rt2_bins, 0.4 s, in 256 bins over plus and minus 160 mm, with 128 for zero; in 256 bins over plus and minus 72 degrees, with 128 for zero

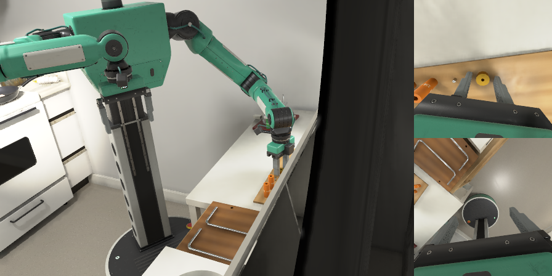R 485 -125 370, 0 0 -100, 0 -100 0, 110. L 483 393 24, -1 0 -100, -28 96 0, 46. Base. Camera 1375 -326 724, -81 39 -43, 48 87 -11

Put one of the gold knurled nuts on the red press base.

0 128 128 128 128 128 128 0 128 128 127 128 128 128 255 128 128 128
